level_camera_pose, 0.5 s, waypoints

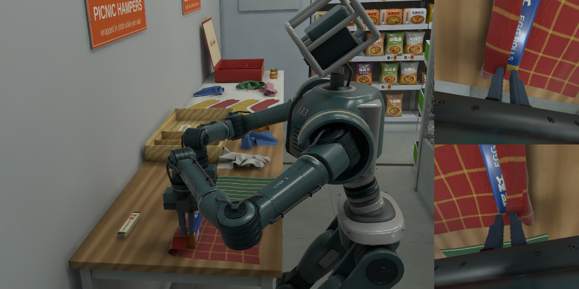R -80 643 1273, 1 100 -1, -99 1 14, 12. L -108 645 1114, 0 100 0, 99 0 -14, 12. Base. Camera 706, -1 34 94, 100 4 0
R480661568501600499401501514012 L473661528500600500599500486012 B500500500

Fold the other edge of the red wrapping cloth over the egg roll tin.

R490659566501600499401501514012 L484659528500600500599500486012
